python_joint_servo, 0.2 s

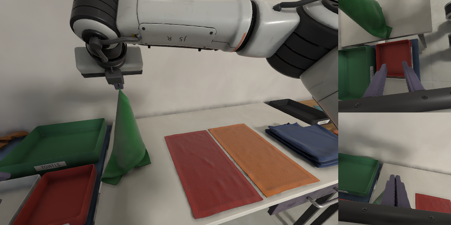R joints 124 12 -96 86 -108 78 -103, 612 2 1181, 80 1 -60, 1 -100 0, 3. L joints 120 79 -98 123 103 -77 -45, 431 275 1031, 38 -29 -88, -92 -5 -38, 42. Torso joints 316. Base. Head -17 29. Camera 157 -27 1312, 84 -26 -48, -29 -96 0
right.servo_j([2.161, 0.201, -1.681, 1.509, -1.893, 1.367, -1.790])
right.gripper.move(0.003)
left.servo_j([2.092, 1.385, -1.707, 2.149, 1.792, -1.340, -0.783])
left.gripper.move(0.042)
torso.move(0.316)
base.move(0.000, 0.000, 0.000)
head.move(-0.299, 0.501)

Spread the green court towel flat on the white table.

right.servo_j([2.116, 0.207, -1.725, 1.510, -1.964, 1.319, -1.765])
right.gripper.move(0.000)
base.move(0.000, 0.000, -0.001)
head.move(-0.297, 0.502)
